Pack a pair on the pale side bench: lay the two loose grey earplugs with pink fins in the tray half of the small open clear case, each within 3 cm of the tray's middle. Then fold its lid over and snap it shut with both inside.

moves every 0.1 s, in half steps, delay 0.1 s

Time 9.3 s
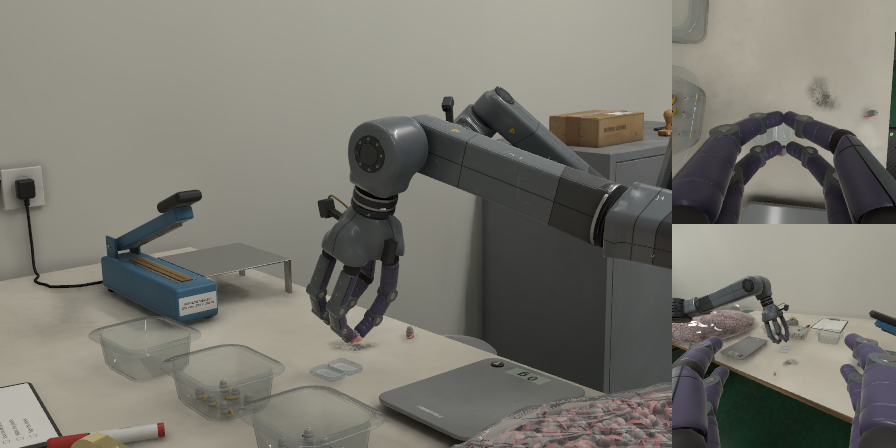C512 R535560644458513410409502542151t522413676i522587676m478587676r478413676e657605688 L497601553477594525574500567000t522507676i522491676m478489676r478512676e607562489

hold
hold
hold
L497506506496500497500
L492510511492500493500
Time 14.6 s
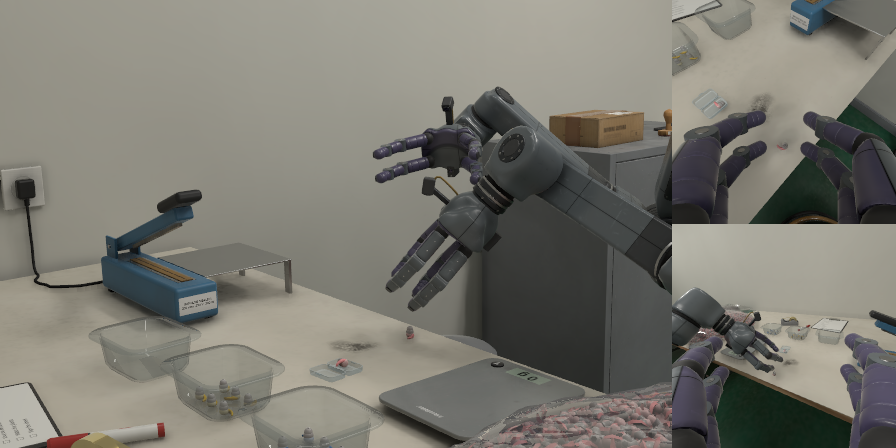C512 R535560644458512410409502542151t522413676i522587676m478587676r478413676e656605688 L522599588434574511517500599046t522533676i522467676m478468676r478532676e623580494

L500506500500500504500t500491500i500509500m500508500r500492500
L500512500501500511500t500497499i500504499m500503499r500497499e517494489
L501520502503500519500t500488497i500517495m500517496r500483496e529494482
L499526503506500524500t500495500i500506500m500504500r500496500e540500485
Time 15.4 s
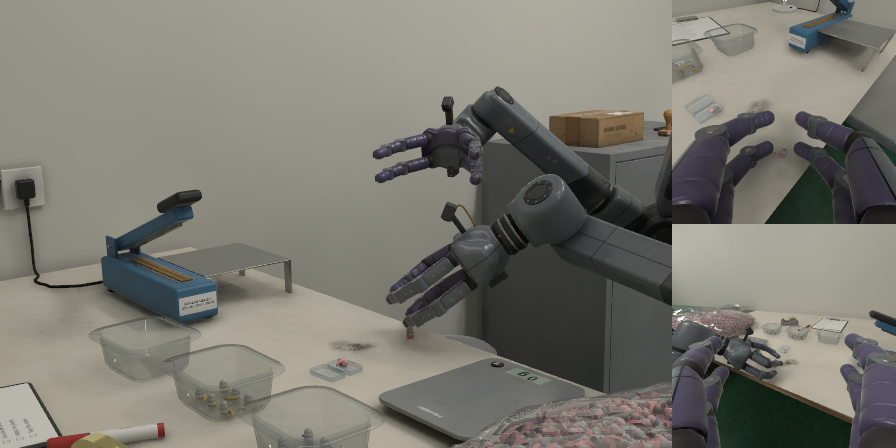C512 R535560644458512410409502542151t522413676i522587676m478587676r478413676e656605688 L521607588418556514517500599024t522522676i522479676m478478676r478522676e635582492

L503518501503500514500t500498499i500504499m500503499r500497499e540518510
L502514499500500509500t500506503i500491504m500491504r500509504e533516511
L502510499501500506500e528514514
L500506500e523512513
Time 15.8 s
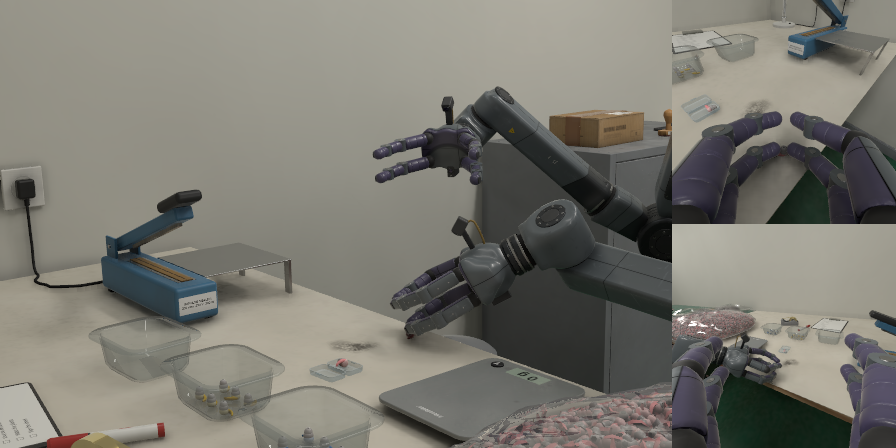C512 R535560644458512410409502542151t522413676i522587676m478587676r478413676e656605688 L521610588414548515517500599014t522518675i522485674m478484675r478517675e644586495

Le513508507
hold
L500500500
hold
Lt500495500i500505500m500505500r500495500
L500498500t500494500e507504505
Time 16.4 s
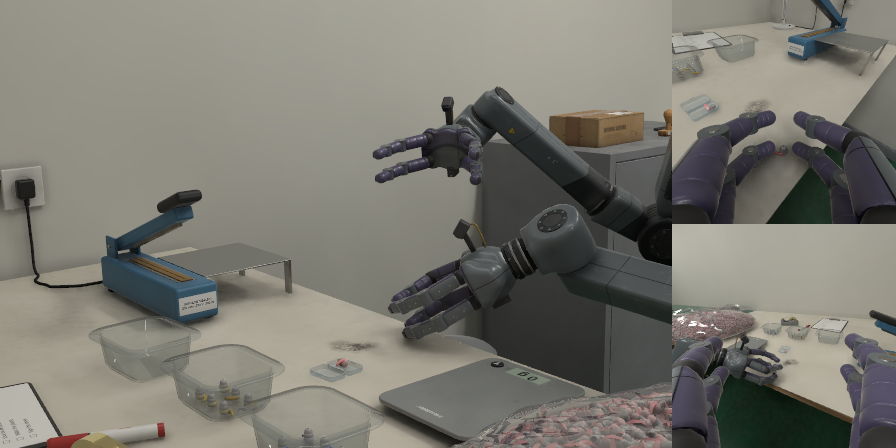C512 R535560644458512410409502542151t522413676i522587676m478587676r478413676e657605688 L522611589413547515517500599021t522521676i522480676m478479676r478521676e647588497

L497498499t500494500i500506500m500506500r500494500e510508510
Lt500494500i500506500m500506500r500494500e508508507
L500500500t500494500i500506500m500506500r500494500
Lt500494500i500506500m500506500r500494500
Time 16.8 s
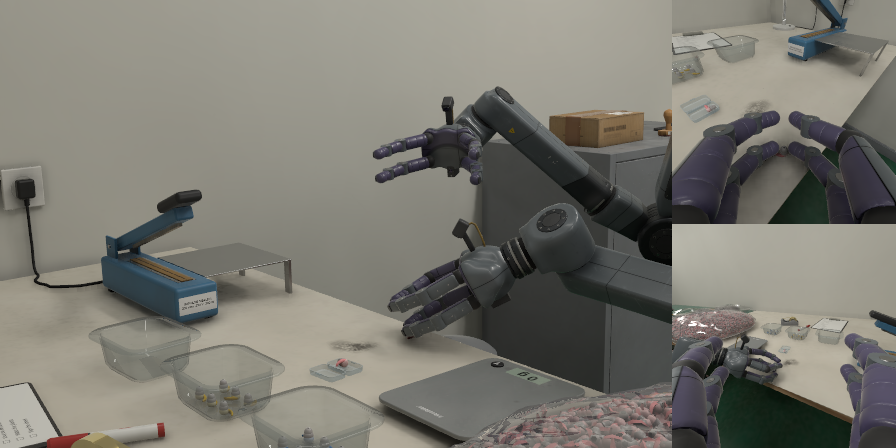C512 R535560644458512410409502542151t522413676i522587676m478587676r478413676e657605688 L521610589413547515517500599008t522514676i522486676m478485676r478515676e648589498

Lt500494500i500506500m500501500r500499500
Lt500498499i500503499m500504498r500496498
Lt500497498i500505497m500508497r500492497
Lt500499498i500504497m500506497r500494497
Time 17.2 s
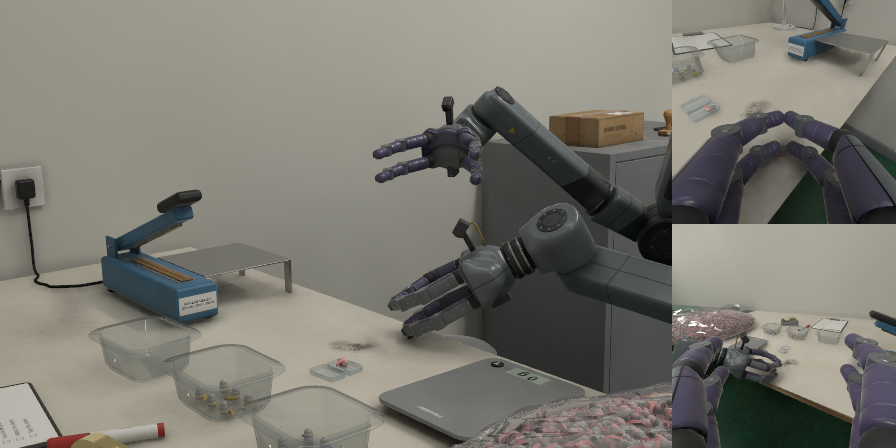C512 R535560644458512410409502542151t522413676i522587676m478587676r478413676e657605688 L521610588413547515517500599000t522508677i522491677m478488677r478513677e648590498

Li500503498
hold
Lt500498499
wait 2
L500482500498504496500e502504504
L497464499496506493500e497504506
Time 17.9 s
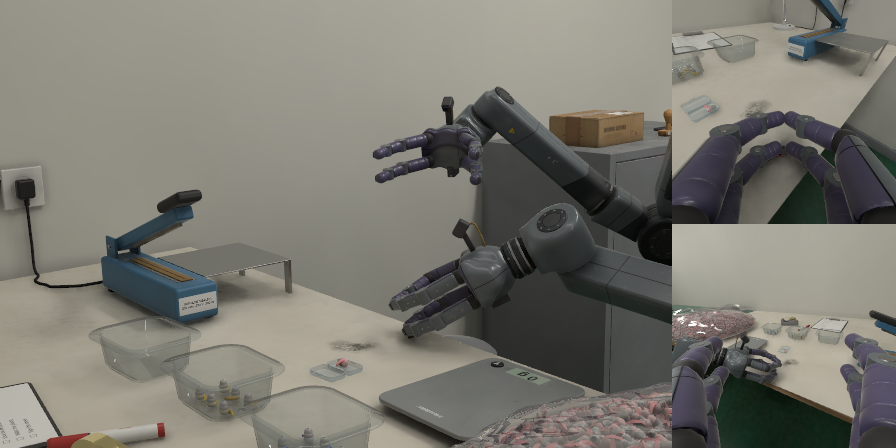C512 R535560644458512410409502542151t522413676i522587676m478587676r478413676e657605688 L521610588413547515517500599000t522508675i522492675m478489676r478512676e648590498

L492456493494510489500e476490490
L486458483492514486500
L478470469490518481500
L471484459488522477500
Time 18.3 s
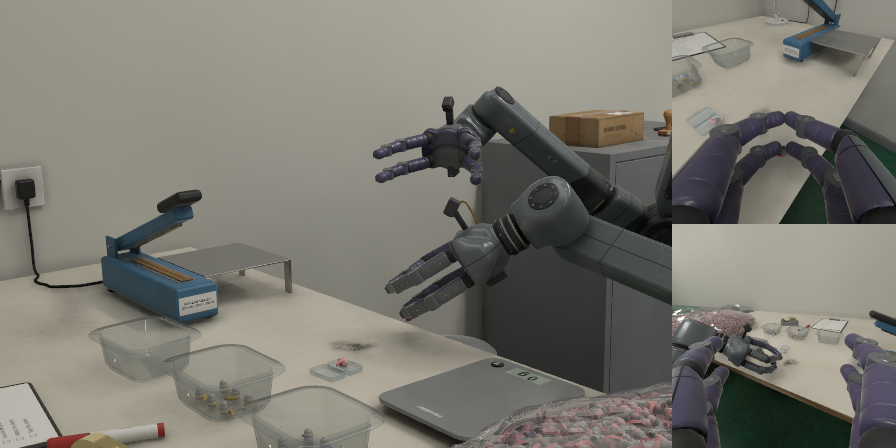C512 R535560644458512410409502542151t522413676i522587676m478587676r478413676e657605688 L520602587418554519525503597000t522508675i522492675m478489676r478512676e644587496

L468492454487524475500
L465496448487522475500
L464498447487522475500e448428458
L464498447486524474500e449434469
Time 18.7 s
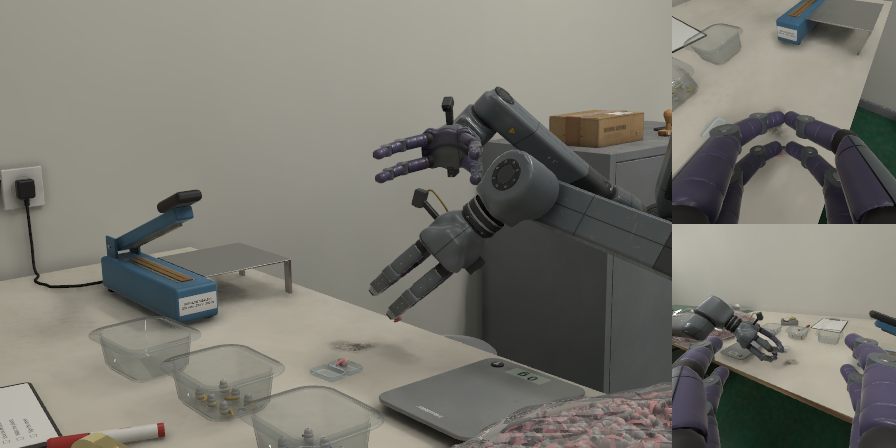C512 R535560644458512410409502542151t522413676i522587676m478587676r478413676e657605688 L513601577433569526541507591000t522508675i522492675m478489676r478512676e633573485

L466496446487524473500
L465496448488524474500
L465498448487524475500
L465500448487522475500
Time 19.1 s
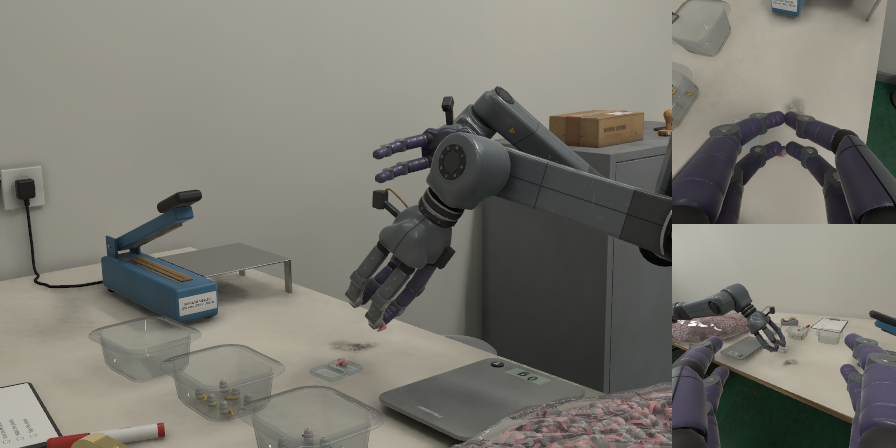C512 R535560644458513410409502542151t522413676i522587676m478587676r478413676e657605688 L506601565452583528558506581000t522508675i522492675m478489676r478512676e622562480

L470500453488520477500
L475500459489518479500
L483498473492514486500
L490498485495508491500
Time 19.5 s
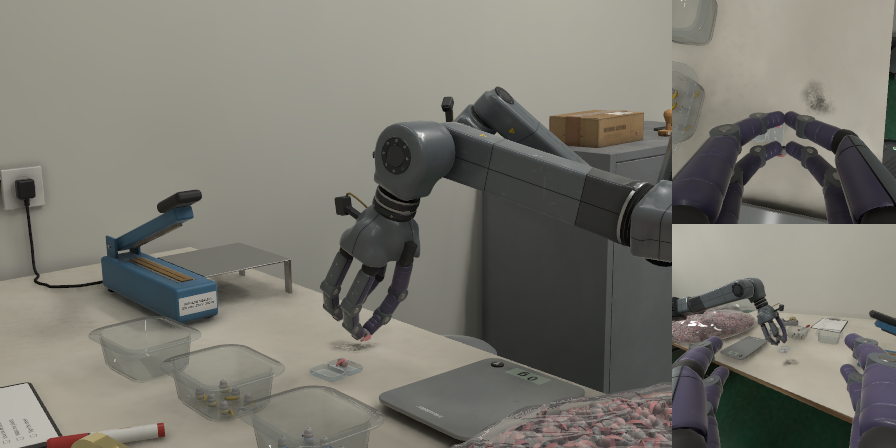C512 R535560644458513410409502542151t522413676i522587676m478587676r478413676e657605688 L500601554471592527571502570000t522508675i522492675m478489676r478512676e612560484

L494500489497504495500
L497500495
hold
hold
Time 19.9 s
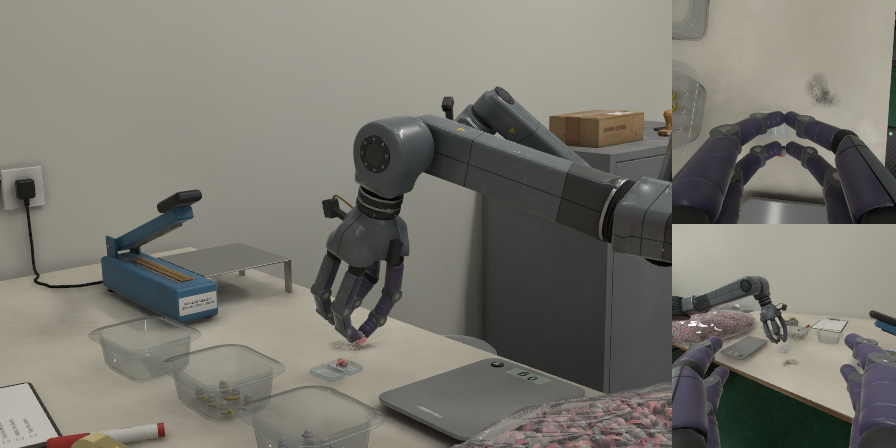C512 R535560644458513410409502542151t522413676i522587676m478587676r478413676e657605688 L498601552477594526574500567000t522508675i522492675m478489676r478512676e608560486

hold
L497504504495500496500
L495510507491500491500
L489518513486500487500
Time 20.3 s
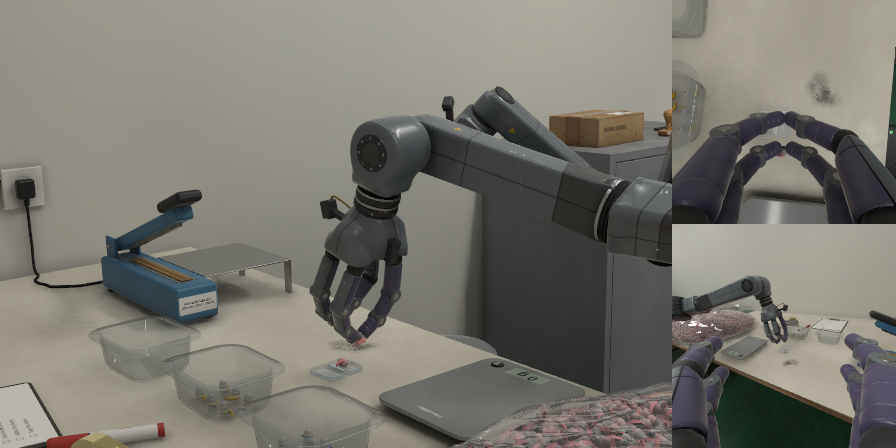C512 R535560644458513410409502542151t522413676i522587676m478587676r478413676e657605688 L498602552479595524574500567000t522508675i522492675m478489676r478512676e607560487

L486524517482500484500
L485526519480500484500
L489526517480500484500
L492520514483500486500
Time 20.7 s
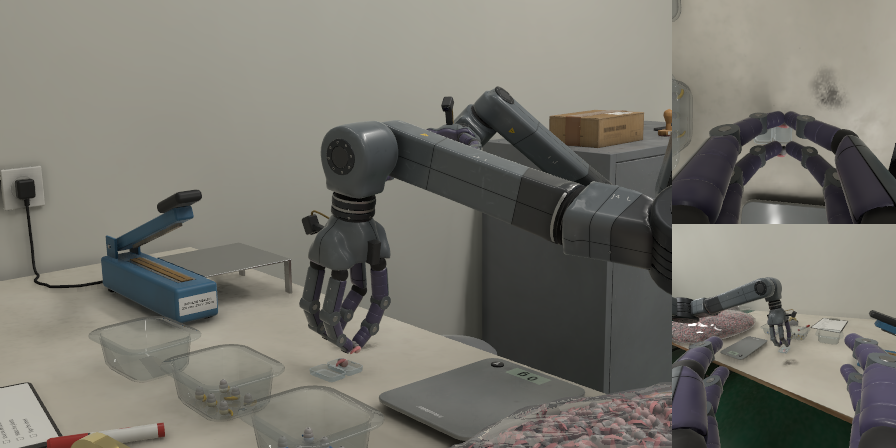C512 R535560644458513410409502542151t522413676i522587676m478587676r478413676e657605688 L496607555491599511574499567000t522508675i522492675m478489676r478512676e597562496

L495516507488500491500
L497516504
L498516501
L500510500
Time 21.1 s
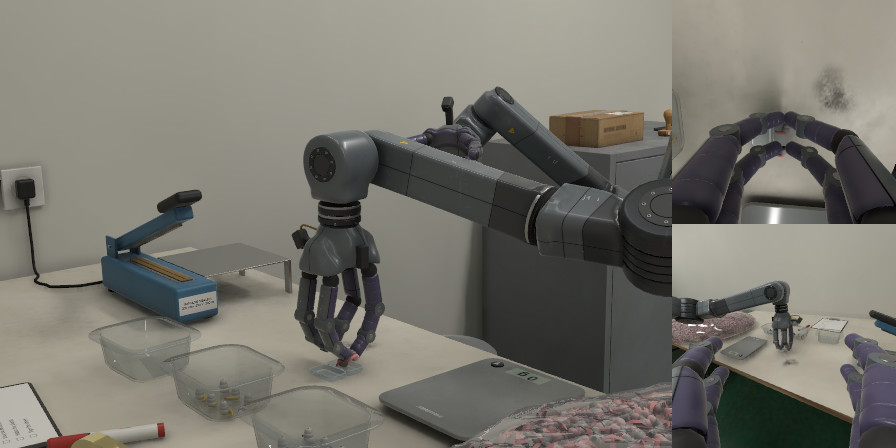C512 R535560644458513410409502542151t522413676i522587676m478587676r478413676e657605688 L495611557497600504574500567000t522508675i522492675m478489676r478512676e591563503

L500506500
hold
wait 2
Lt500501500i500500499m500502499r500497499
Lt500513501i500488501m500490500r500509500
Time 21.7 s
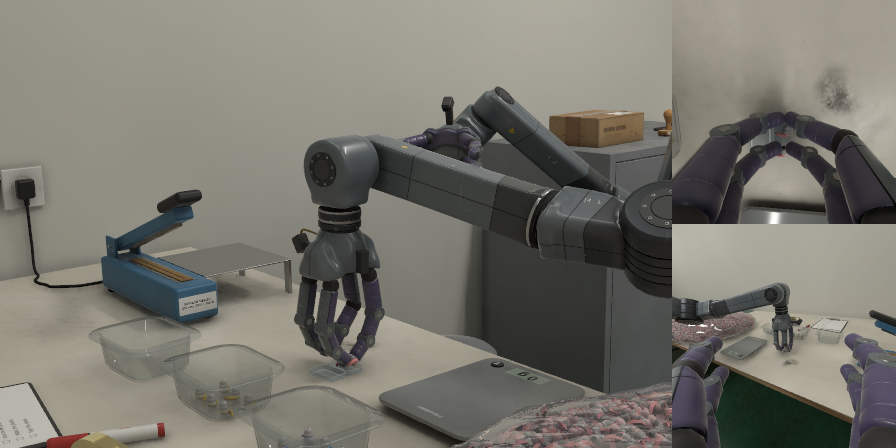C512 R535560644458512410409502542151t522413676i522587676m478587676r478413676e657605688 L495612557497600504574500567000t522508675i522492675m478489676r478512676e591563503

Lt500523501i500475501m500478500r500522500
Lt500527500i500472501m500474500r500526500
Lm500481500
hold
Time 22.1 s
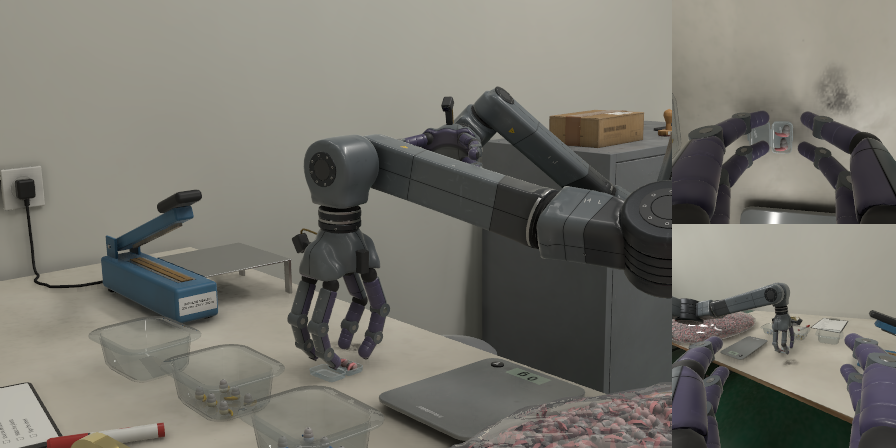C512 R535560644458512410409502542151t522413676i522587676m478587676r478413676e657605688 L495612557497600504574500567046t522533676i522468676m478467676r478533676e591563503

Lt500503500i500496500
hold
L500498500
L501496502
L500488500
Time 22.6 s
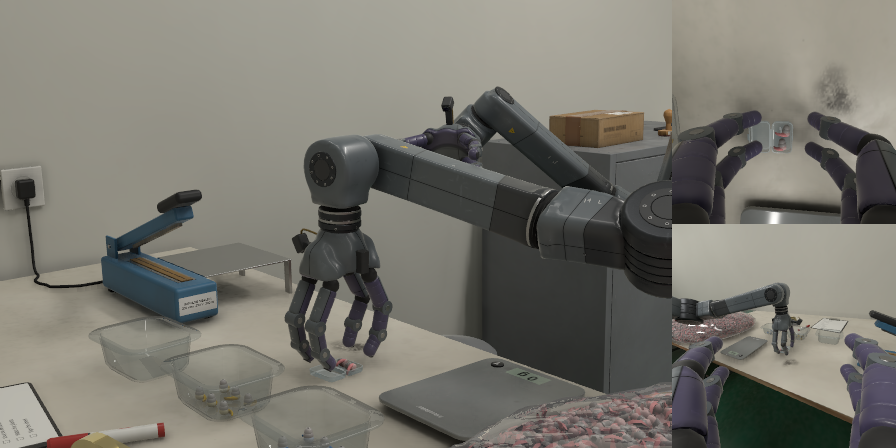C512 R535560644458512410409502542151t522413676i522587676m478587676r478413676e657605688 L495612557497600504574500567058t522539676i522462676m478462676r478539676e591563503

L500474500
L496470497500496500500
L491478496500486500500
L489488492500478500500
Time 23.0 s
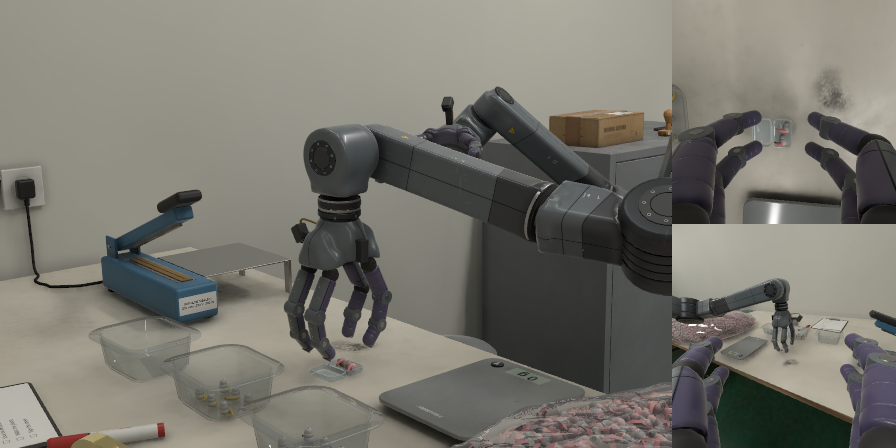C512 R535560644458512410409502542151t522413676i522587676m478587676r478413676e657605688 L494608556496600504573500568058t522539676i522462676m478462676r478539676e591562503

L489494492500470500500
L492498493499466498500
L494500494499466498500
L493498492500466500500
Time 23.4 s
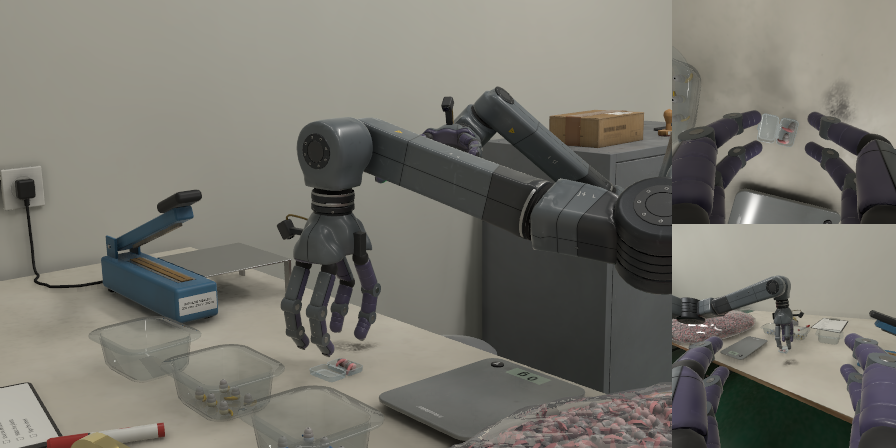C512 R535560644458513410409502542151t522413676i522587676m478587676r478413676e657605688 L492606555496600503555499584058t522539676i522462676m478462676r478539676e589563506

L493500492500466500500e498500501
L493500492500466500500
L493500490498464501500
L493500492500464500500
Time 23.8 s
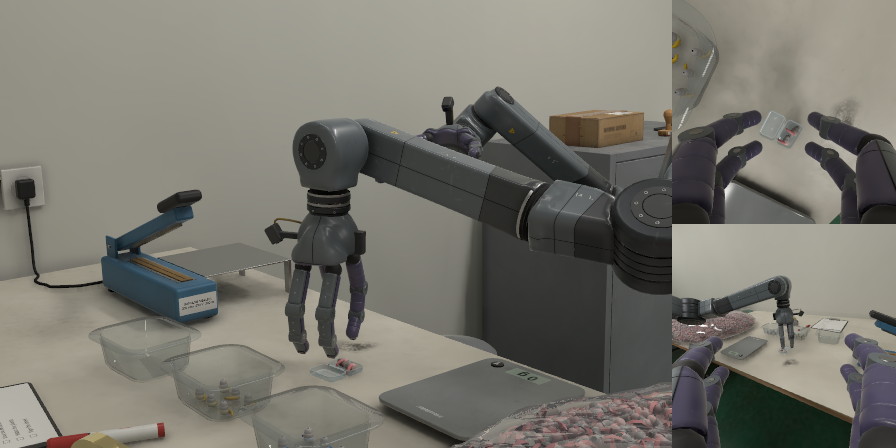C512 R535560644458513410409502542151t522413676i522587676m478587676r478413676e656605688 L490606553496600502530499595058t522539676i522462676m478462676r478539676e589564506

L493500492500466500500
L494500489500466500500
L494502489499466498500
L494502489499466498500
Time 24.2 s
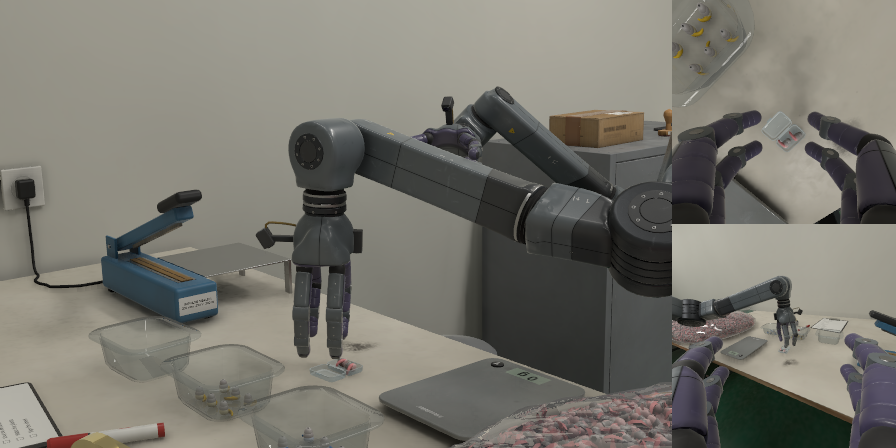C512 R535560644458512410409502542151t522413676i522587676m478587676r478413676e657605688 L489606551495600501507499600058t522539676i522462676m478462676r478539676e589565508

L495500491500466500500
L495500491500466500500
L495500491498466501500
L495500491498466501500e499500503
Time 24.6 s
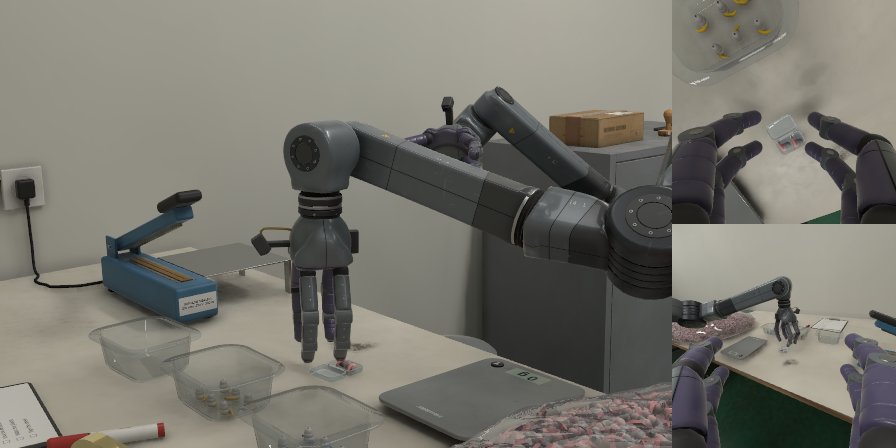C512 R535560644458513410409502542151t522413676i522587676m478587676r478413676e657605688 L488606549496600500480499598058t522539676i522462676m478462676r478539676e588566510

L497500490500466500500
L497500490500466500500
L498502492499464498500
L498500492499466498500
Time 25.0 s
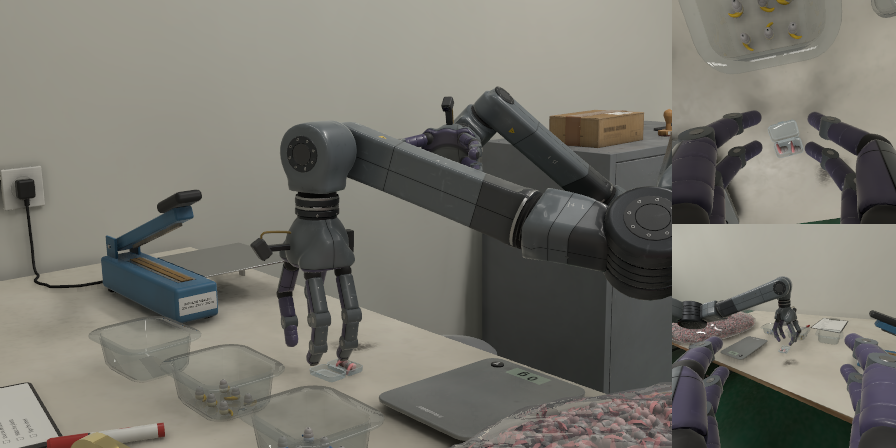C512 R535560644458513410409502542151t522413676i522587676m478587676r478413676e657605688 L487607547496600499455500589058t522539676i522462676m478462676r478539676e588567511

L498500492500472500500
L499500494500478500500
L501500497500486500500
L500500500500494500500
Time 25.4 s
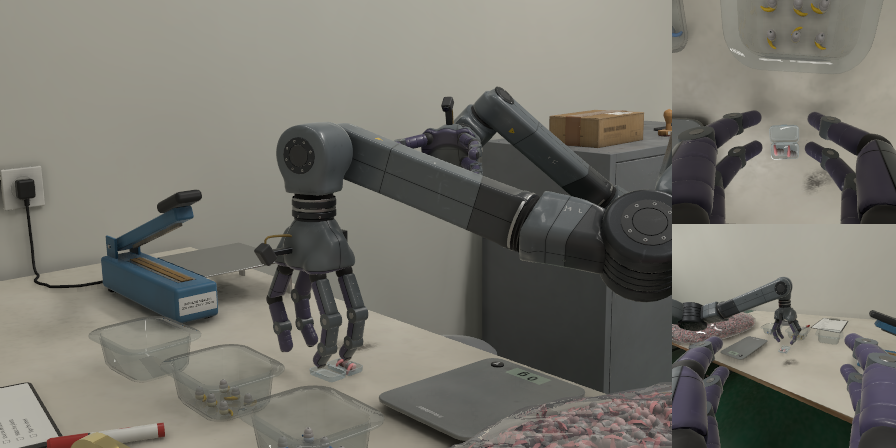C512 R535560644458513410409502542151t522413676i522587676m478587676r478413676e657605688 L487607545498600498435500576058t522539676i522462676m478462676r478539676e588568513

L500500500500496500500
L499500498500496500500
hold
hold
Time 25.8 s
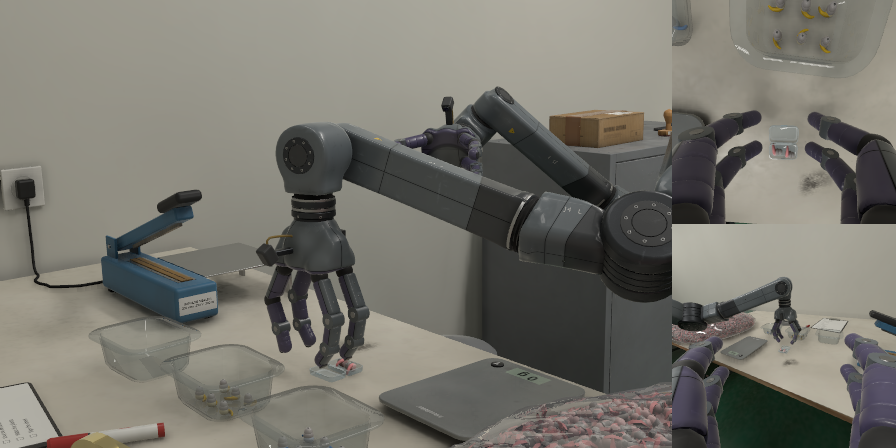C512 R535560644458512410409502542151t522413676i522587676m478587676r478413676e657605688 L487607545498600498433500574058t522539676i522462676m478462676r478539676e588568513

hold
L496514497
L494528494
L494532494500498500500
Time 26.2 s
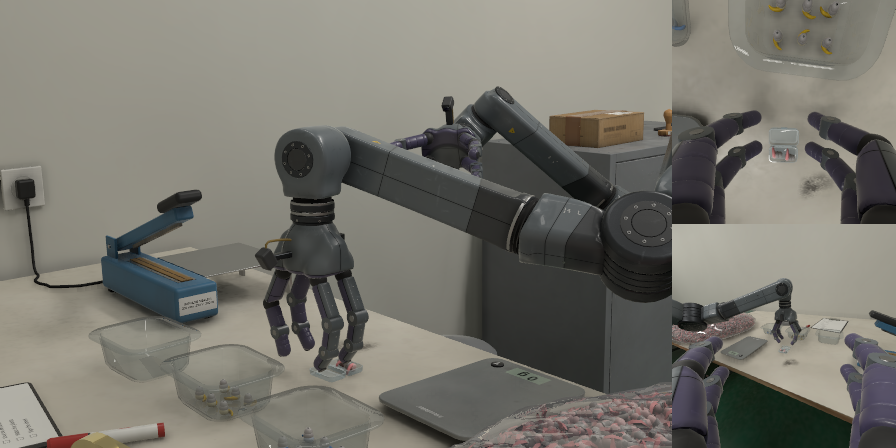C512 R535560644458512410409502542151t522413676i522587676m478587676r478413676e657605688 L486609544498600498433500574058t522539676i522462676m478462676r478539676e588568513

L495528496
L499522498
L500514500e503500494
L500510500
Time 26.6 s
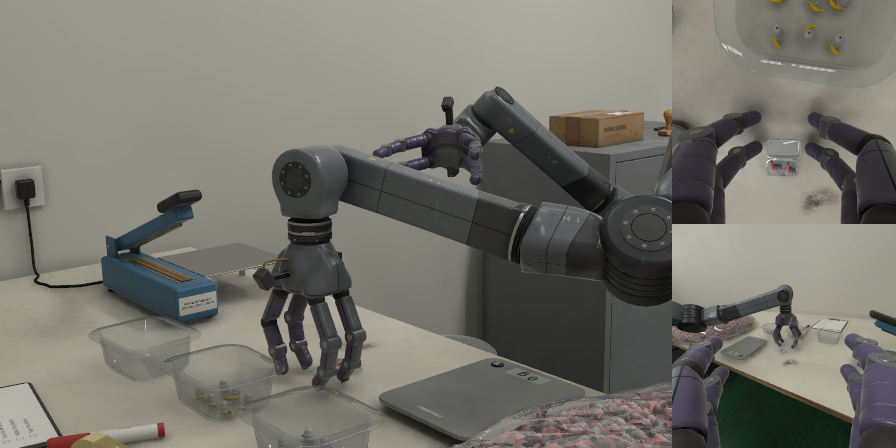C512 R535560644458512410409502542151t522413676i522587676m478587676r478413676e657605688 L485615543498600498432500574058t522539676i522462676m478462676r478539676e588569514

hold
L500504500
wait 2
Lt500495500i500505500m500504500r500495500
hold
Lt500495500i500505500
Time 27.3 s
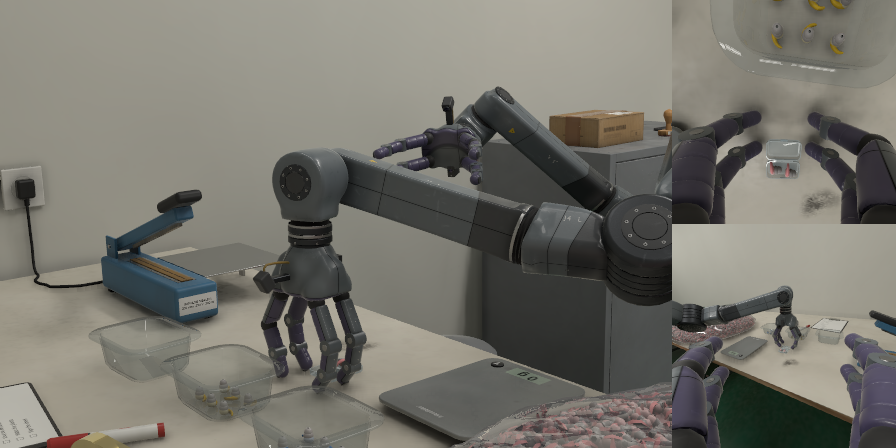C512 R535560644458512410409502542151t522413676i522587676m478587676r478413676e657605688 L485615543498600498432500574056t522538676i522462676m478462676r478538676e588569513

Lt500497500i500504500m500504500r500495500
Lt500498500m500504500
Lm500501500r500499500
Lt500497499i500505499m500505499r500496499
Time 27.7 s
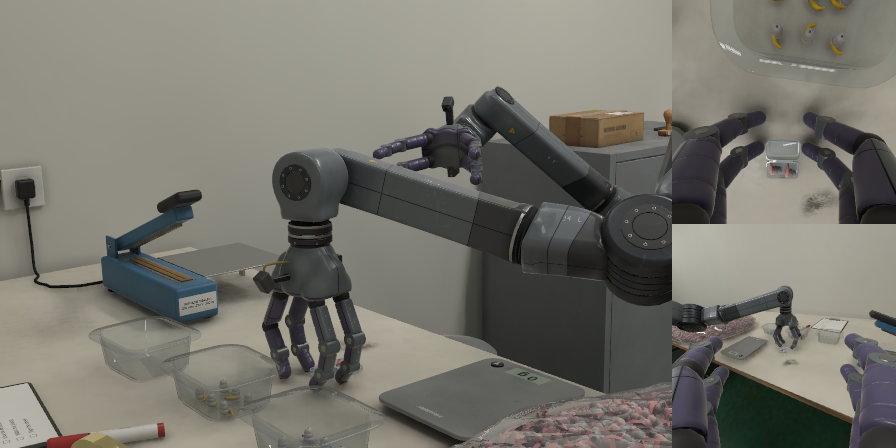C512 R535560644458512410409502542151t522413676i522587676m478587676r478413676e657605688 L485615543498600498432500574045t522532676i522468676m478465676r478533676e588569513

hold
Lt500497500i500504499
Lt500501501i500497501m500502501r500499501
Lt500502501i500496501m500503501
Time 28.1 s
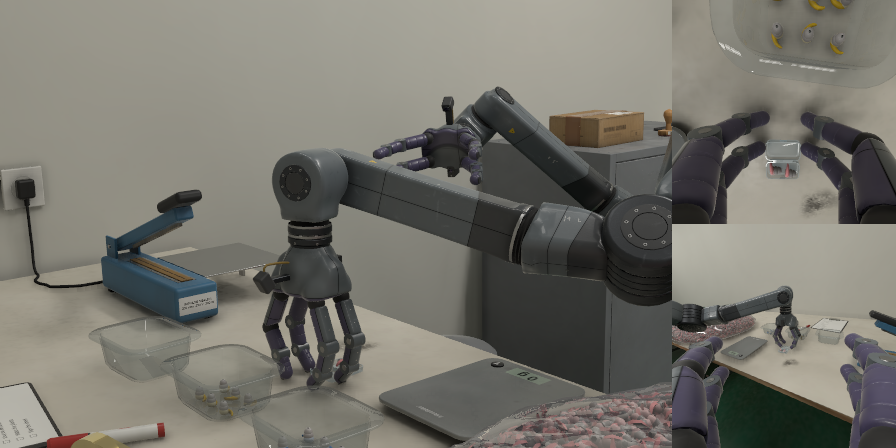C512 R535560644458512410409502542151t522413676i522587676m478587676r478413676e656605688 L485615543498600498432500574037t522529675i522473675m478466675r478532675e588569513

hold
hold
L501500502496500505500m500503500r500498500
L502496504491500509500m500504500
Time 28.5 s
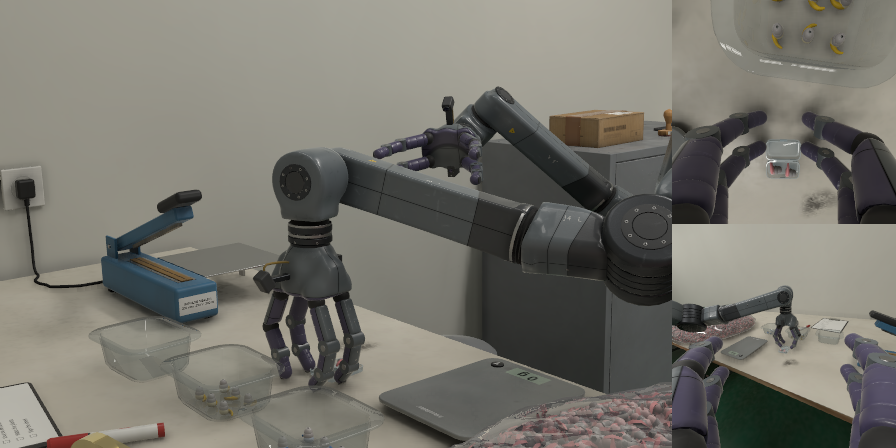C512 R535560644458512410409502542151t522413676i522587676m478587676r478413676e656605688 L485615543497600498432500574043t522531676i522469676m478467676r478533676e588569513

L504492503487500514500
L505488504483500518500r500497500
L507486505478500523500
L507486505478500526500m500504499r500496499
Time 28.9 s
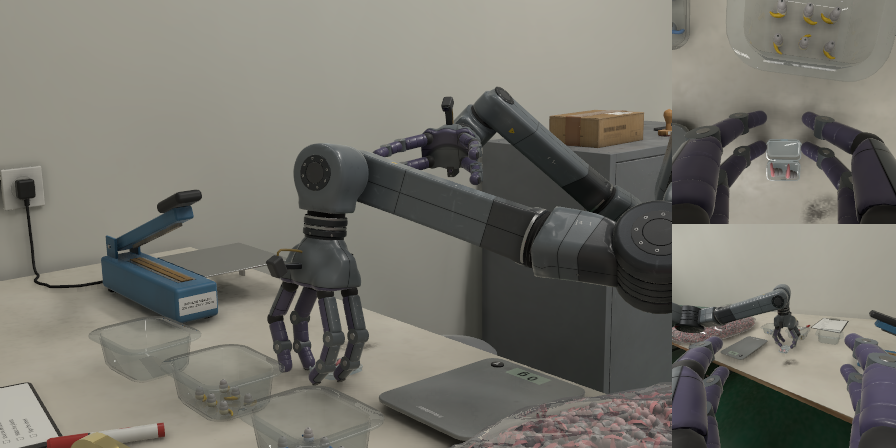C512 R535560644458512410409502542151t522413676i522587676m478587676r478413676e656605688 L486613544486598487432500574043t522531676i522469676m478468677r478533677e591571511

L508492507477500524500
L508492507477500524500e521514493
L507492510478500526500r500496499e525530509
L507492510478500526500r500495499e529542520
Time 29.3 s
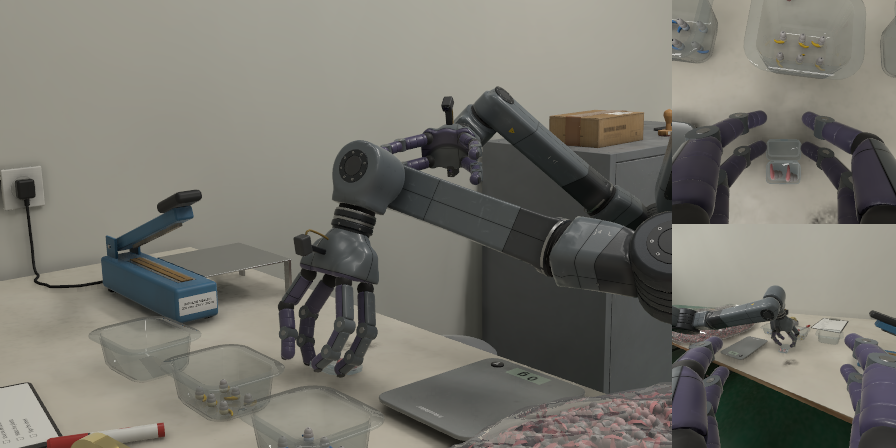C512 R535560644458512410409502542151t522413676i522587676m478587676r478413676e657605688 L487610544467590470432500574043t522531676i522469676m478468676r478533676e596573508

L509494509475500525500e529546525
L509496509475500525500e530544527
L512496509475500525500e533542528
L512496509476500527500m500505498r500494498e536542528
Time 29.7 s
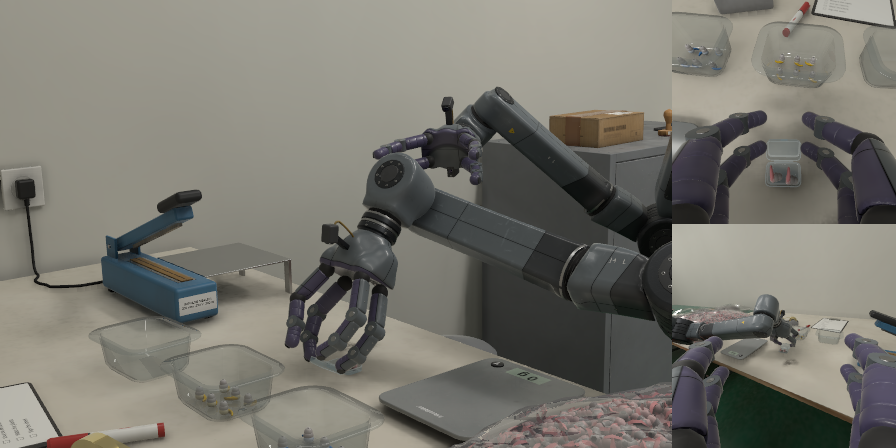C512 R535560644458512410409502542151t522413676i522587676m478587676r478413676e656605688 L488608546451575456432500574043t522531676i522469676m478468676r478533676e603583512

L510498510476500527500e538542532
L509500509475498525500e540540535
L509502509478498523500e539538538
L508502507481500519500e537534535
